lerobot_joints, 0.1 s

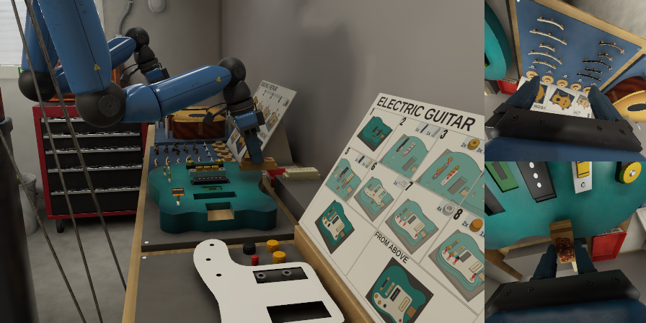R joints -18 6 100 -8 -90 27, 518 -112 982, 30 -6 -95, 19 98 0, 35. L joints 21 -21 140 8 -98 -18, 352 286 1065, 37 0 -93, 0 100 0, 94. Torso joints 839. Base. Camera 151 -1037 1260, 32 90 -28, 94 -33 1
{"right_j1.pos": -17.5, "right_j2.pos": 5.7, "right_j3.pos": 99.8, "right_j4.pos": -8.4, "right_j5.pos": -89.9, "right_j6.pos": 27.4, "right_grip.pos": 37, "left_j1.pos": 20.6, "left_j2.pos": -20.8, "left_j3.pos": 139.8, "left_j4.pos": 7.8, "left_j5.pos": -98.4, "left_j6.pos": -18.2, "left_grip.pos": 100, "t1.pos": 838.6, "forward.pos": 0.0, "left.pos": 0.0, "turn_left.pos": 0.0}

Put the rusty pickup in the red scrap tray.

{"right_j1.pos": -19.5, "right_j2.pos": 14.3, "right_j3.pos": 88.7, "right_j4.pos": -9.1, "right_j5.pos": -87.8, "right_j6.pos": 30.2, "right_grip.pos": 26, "left_j1.pos": 20.7, "left_j2.pos": -20.7, "left_j3.pos": 139.7, "left_j4.pos": 7.8, "left_j5.pos": -98.4, "left_j6.pos": -18.3, "left_grip.pos": 100, "t1.pos": 838.6, "forward.pos": 0.0, "left.pos": 0.2, "turn_left.pos": 0.0}
